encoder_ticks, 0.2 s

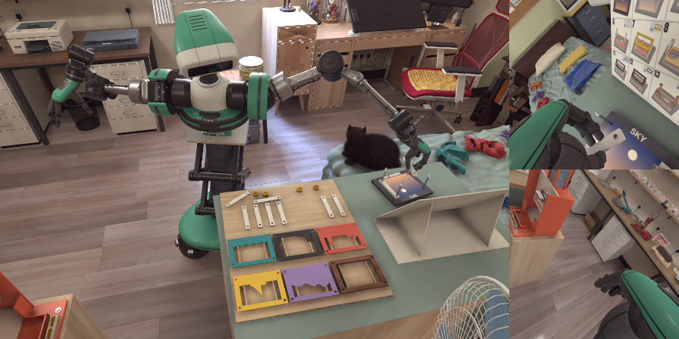R joints 133 102 -72 127 -100 115 -126, 327 -449 309, 0 0 -100, 76 -65 0, 96, tips 15 -12 123, 21 106 124, 4 106 125, -13 107 122, -28 104 102. L joints 24 122 -52 74 96 -53 72, 274 813 131, 1 -1 -100, 11 -99 2, 12, tips 15 -33 124, 23 -59 125, 6 -60 125, -10 -43 56, -22 -42 51. Torso joints 191. Base. Camera 1248 294 925, -75 -7 -66, -9 100 0
3558,3204,1233,3499,909,3361,614,96,15,-12,123,21,106,124,4,106,125,-13,107,122,-28,104,102,2322,3438,1461,2887,3144,1450,2869,12,15,-33,124,23,-59,125,6,-60,125,-10,-43,56,-22,-42,51,191,0,0,2048

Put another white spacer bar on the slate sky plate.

3557,3204,1232,3499,908,3360,614,96,15,-12,123,21,106,124,4,106,125,-13,107,122,-28,104,102,2182,3335,1590,2658,3147,1343,2901,0,16,-42,121,23,-53,124,5,-55,123,-10,-43,56,-22,-42,51,191,0,0,2048
